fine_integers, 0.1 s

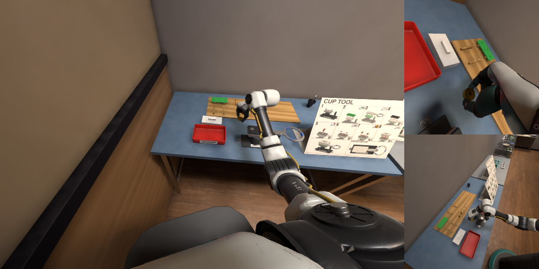R 575 -389 108, 0 0 -100, 98 20 0, 12, tips 15 28 124, 15 64 125, 6 45 62, -10 43 56, -22 42 51. Base. Head -15 50. Camera 67 -25 663, 62 -16 -77, -26 -97 0
57485,-38923,10801,-19837,-24286,0,1159,1462,2786,12385,1524,6383,12506,609,4507,6244,-996,4302,5584,-2184,4184,5060,0,0,0,-2629,8723

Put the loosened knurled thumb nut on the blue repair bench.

60154,-38372,7598,-22854,-21504,116,0,1532,4003,12080,1708,5186,12133,600,4513,6242,-1027,4242,5613,-2146,4185,5051,-21,-14,-2,-2629,8723
